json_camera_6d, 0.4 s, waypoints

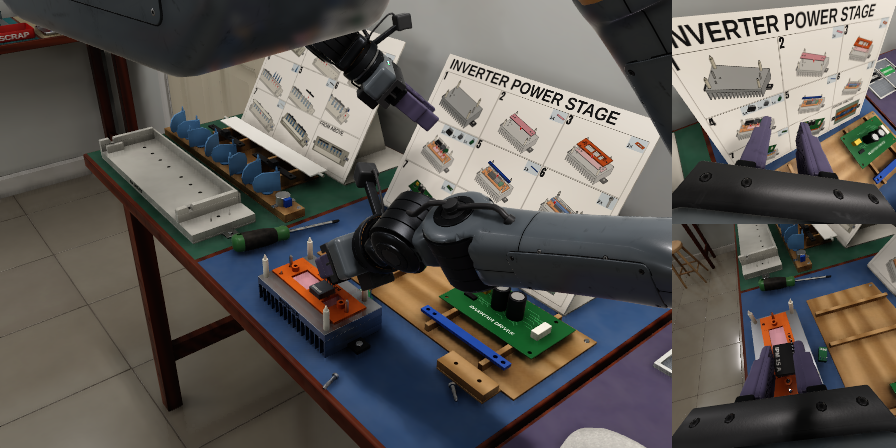R 0 53 878, -38 21 90, 86 -27 43, 27. L 149 -180 1073, 77 55 33, 1 51 -86, 34. Base. Camera 601, -1 -86 -51
{"right": {"position": [0.000, 0.053, 0.878], "rotation": [-0.329, -0.941, 0.081, 0.864, -0.265, 0.429], "gripper": 0.027}, "left": {"position": [0.149, -0.180, 1.073], "rotation": [0.640, -0.665, -0.384, 0.013, 0.509, -0.860], "gripper": 0.034}, "base": [0.000, 0.000, 0.000]}

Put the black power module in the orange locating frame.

{"right": {"position": [-0.039, 0.039, 0.922], "rotation": [-0.379, -0.924, 0.042, 0.806, -0.308, 0.505], "gripper": 0.023}, "left": {"position": [0.149, -0.180, 1.073], "rotation": [0.640, -0.665, -0.384, 0.012, 0.509, -0.861], "gripper": 0.034}, "base": [0.000, 0.000, 0.000]}
